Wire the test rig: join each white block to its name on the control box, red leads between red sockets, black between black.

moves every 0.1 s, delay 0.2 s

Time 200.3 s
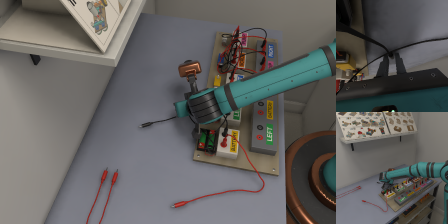C551 R515710426480575563405500469019

R501499500500500500481
hold
hold
hold
R501491500499500500500
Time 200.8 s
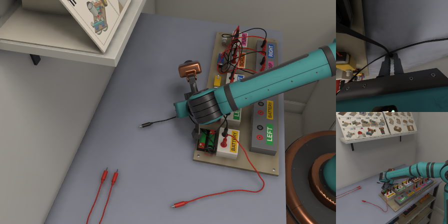C551 R515710426480575563405500469010

R501478500498501500500
R502460498496504499500
R504442496493507498500
R508430492490511497500
R514424486486516497500
R521428478481522497500
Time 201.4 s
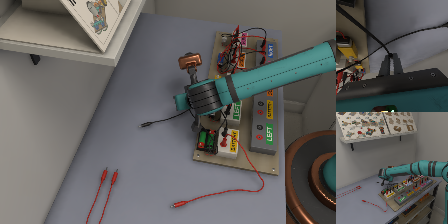C551 R516697425484579560403500474010

R528438470477528498500
R534452464473532500500
R540466462471536502500
R544478463469537505500
R547489468469538508500
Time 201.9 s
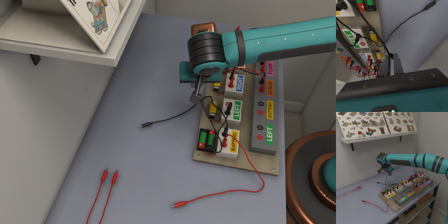C551 R524673416500592540400499504010

R549497474470538512500
R550503479471539515500
R551507484473539518500
R552511487475538521500
R552514490478537524500
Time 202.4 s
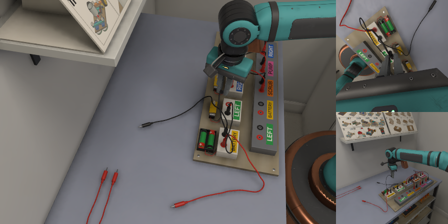C551 R544668403494600494420499559010

R551516492482537525500
R549519493485537526500
R548525494488536527500
R542532495491530524500
R530539498495521518500
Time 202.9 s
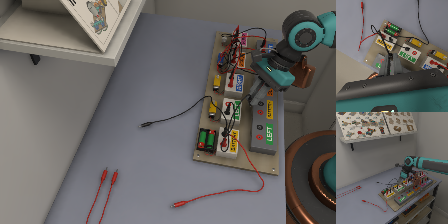C551 R564675398453586481462500593010

R517539499498511510500
R507534500
R502523500
R501514500
R500507500
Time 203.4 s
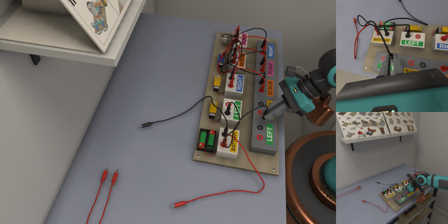C551 R574690397433574490485500599010

hold
hold
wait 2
R500501499
R500504499
R500506499
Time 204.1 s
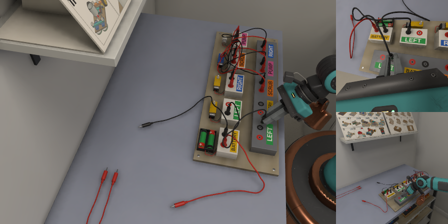C551 R574692397433574490485500599010

R500506500
R500505500
R500506500
R500506500
R501507500
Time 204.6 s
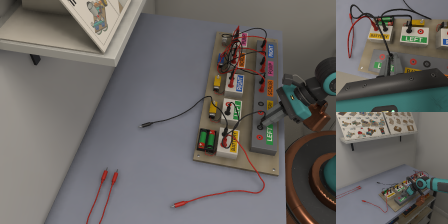C551 R574695397433574490485500599010

R501507500500501499500
R500508500
R500508500
R500508500
R500509500500500499500
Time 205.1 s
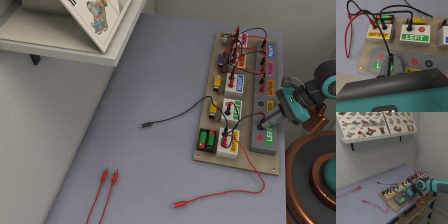C551 R574697397433574491486500599010

R500511500500500498500
R499510500
hold
hold
R500504500
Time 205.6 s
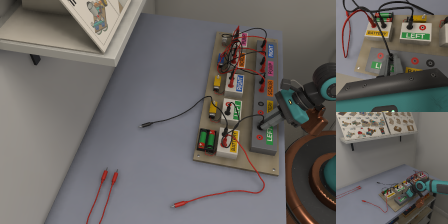C551 R574699397433574491486500599010

R500502500500500499512
R500501500
hold
hold
R502497501
R509489502
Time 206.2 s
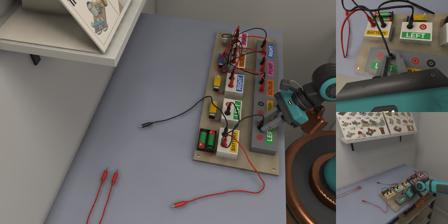C551 R574700397434574491486500599022

R516478503500499500500
R518461503500496499500
R513446503501492496500
R501436502502485492500
R488433502504478489500
